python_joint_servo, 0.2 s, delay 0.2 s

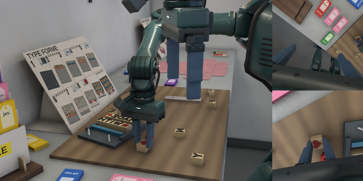R joints 93 13 -107 93 -88 73 18, 429 1 41, 1 0 -100, 89 -46 1, 27. L joints -21 125 41 118 126 -87 56, 353 270 288, 0 0 -100, 18 -98 0, 110. Torso joints 370. Base. Camera 407 775 430, 5 -95 -30, -100 -4 -3
right.servo_j([1.621, 0.222, -1.873, 1.628, -1.544, 1.274, 0.307])
right.gripper.move(0.027)
left.servo_j([-0.366, 2.186, 0.723, 2.053, 2.201, -1.527, 0.980])
left.gripper.move(0.110)
torso.move(0.370)
base.move(0.000, 0.000, 0.000)

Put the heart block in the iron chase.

right.servo_j([1.680, 0.264, -1.805, 1.579, -1.465, 1.363, -0.076])
right.gripper.move(0.018)
